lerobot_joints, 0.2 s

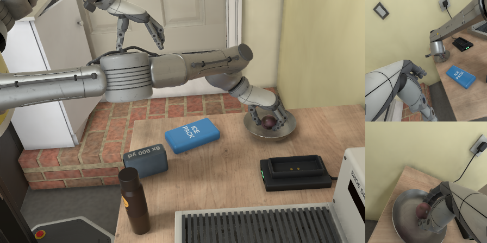R joints 88 22 -98 41 -117 54 -93, 865 -91 34, 17 3 -98, 86 -50 14, 40, tips 14 24 134, 25 80 135, 7 79 135, -11 74 131. L joints 96 53 -65 118 -107 93 -94, 519 59 271, 0 0 -100, -100 0 0, 104, tips 9 10 133, 25 -112 135, 6 -113 135, -11 -113 131. Torso joints 755. Camera 518 -910 728, 8 79 -61, 98 -17 -9
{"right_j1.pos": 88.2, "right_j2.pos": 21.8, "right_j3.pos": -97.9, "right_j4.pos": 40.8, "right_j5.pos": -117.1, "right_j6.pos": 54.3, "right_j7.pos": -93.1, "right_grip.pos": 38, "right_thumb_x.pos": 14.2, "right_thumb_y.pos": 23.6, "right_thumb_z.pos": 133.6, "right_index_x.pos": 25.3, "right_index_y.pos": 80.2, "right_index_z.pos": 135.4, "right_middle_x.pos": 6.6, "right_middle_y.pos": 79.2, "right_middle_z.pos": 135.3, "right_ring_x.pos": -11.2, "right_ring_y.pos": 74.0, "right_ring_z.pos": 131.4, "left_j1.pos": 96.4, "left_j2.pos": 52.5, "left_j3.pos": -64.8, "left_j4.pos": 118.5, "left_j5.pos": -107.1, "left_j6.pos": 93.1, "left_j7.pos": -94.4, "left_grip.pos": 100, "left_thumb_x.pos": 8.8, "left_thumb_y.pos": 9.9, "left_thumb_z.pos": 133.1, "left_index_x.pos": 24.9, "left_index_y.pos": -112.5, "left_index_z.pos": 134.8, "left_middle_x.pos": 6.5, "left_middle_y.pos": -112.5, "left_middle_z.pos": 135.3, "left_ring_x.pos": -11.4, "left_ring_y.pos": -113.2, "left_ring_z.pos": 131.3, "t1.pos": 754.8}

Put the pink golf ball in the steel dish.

{"right_j1.pos": 88.1, "right_j2.pos": 21.8, "right_j3.pos": -97.9, "right_j4.pos": 40.8, "right_j5.pos": -117.1, "right_j6.pos": 54.3, "right_j7.pos": -93.2, "right_grip.pos": 24, "right_thumb_x.pos": 14.2, "right_thumb_y.pos": 33.6, "right_thumb_z.pos": 131.7, "right_index_x.pos": 24.8, "right_index_y.pos": 72.7, "right_index_z.pos": 133.8, "right_middle_x.pos": 6.6, "right_middle_y.pos": 75.7, "right_middle_z.pos": 134.3, "right_ring_x.pos": -11.2, "right_ring_y.pos": 73.9, "right_ring_z.pos": 131.4, "left_j1.pos": 96.4, "left_j2.pos": 52.5, "left_j3.pos": -64.8, "left_j4.pos": 118.5, "left_j5.pos": -107.1, "left_j6.pos": 93.1, "left_j7.pos": -94.4, "left_grip.pos": 100, "left_thumb_x.pos": 8.8, "left_thumb_y.pos": 9.9, "left_thumb_z.pos": 133.1, "left_index_x.pos": 24.9, "left_index_y.pos": -112.5, "left_index_z.pos": 134.8, "left_middle_x.pos": 6.5, "left_middle_y.pos": -112.5, "left_middle_z.pos": 135.3, "left_ring_x.pos": -11.4, "left_ring_y.pos": -113.2, "left_ring_z.pos": 131.3, "t1.pos": 754.8}
